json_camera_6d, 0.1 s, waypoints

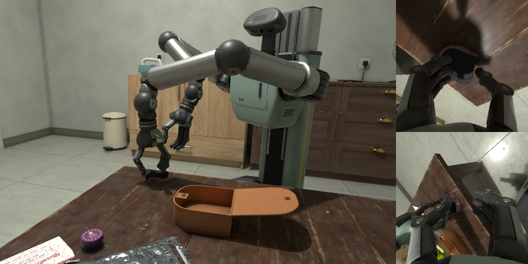R -113 45 1031, -41 90 -13, 64 39 67, 42, tips 0 -31 145, 23 29 147, 0 29 147, -23 29 147. L -160 128 896, 6 96 28, -89 18 -43, 47, tips 0 36 146, 23 -29 147, 0 -29 147, -23 -28 147. Camera 379, 3 -97 -23
{"right": {"position": [-0.113, 0.045, 1.031], "rotation": [-0.654, -0.188, 0.732, 0.635, 0.388, 0.667], "gripper": 0.042, "thumb": [0.000, -0.031, 0.145], "index": [0.023, 0.029, 0.147], "middle": [0.000, 0.029, 0.147], "ring": [-0.023, 0.029, 0.147]}, "left": {"position": [-0.160, 0.128, 0.896], "rotation": [0.460, 0.226, -0.859, -0.886, 0.180, -0.428], "gripper": 0.047, "thumb": [0.000, 0.036, 0.146], "index": [0.023, -0.029, 0.147], "middle": [0.000, -0.029, 0.147], "ring": [-0.023, -0.028, 0.147]}}

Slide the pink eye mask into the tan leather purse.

{"right": {"position": [-0.113, 0.045, 1.031], "rotation": [-0.654, -0.188, 0.733, 0.636, 0.388, 0.667], "gripper": 0.042, "thumb": [0.000, -0.031, 0.145], "index": [0.023, 0.029, 0.147], "middle": [0.000, 0.029, 0.146], "ring": [-0.023, 0.029, 0.147]}, "left": {"position": [-0.166, 0.127, 0.898], "rotation": [0.461, 0.224, -0.859, -0.886, 0.183, -0.427], "gripper": 0.043, "thumb": [0.000, 0.032, 0.145], "index": [0.023, -0.029, 0.147], "middle": [0.000, -0.029, 0.147], "ring": [-0.023, -0.028, 0.147]}}
